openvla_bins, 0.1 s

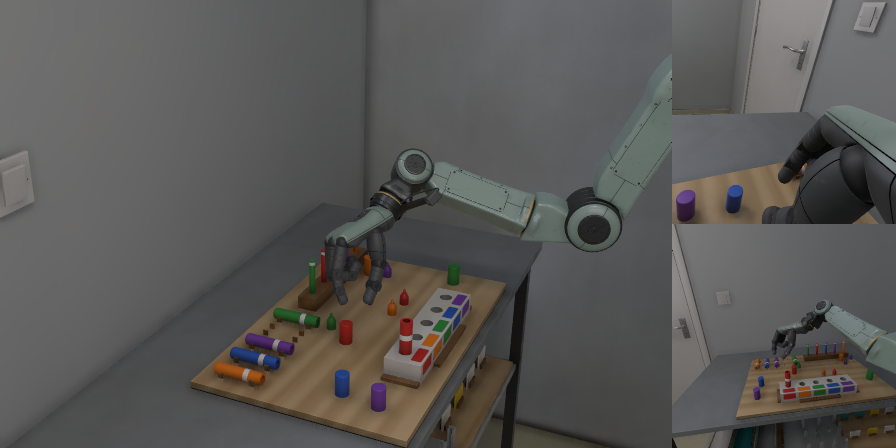R 35 125 1590, -1 100 -6, -90 -4 -42, 16, tips 19 32 149, 20 81 151, 8 52 90, -14 49 80. Base. Camera 899, 0 -92 -39

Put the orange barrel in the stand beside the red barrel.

119 131 127 140 119 133 36 128 128 128 128 128 128 128 128 128 128 128 128 128 128 128
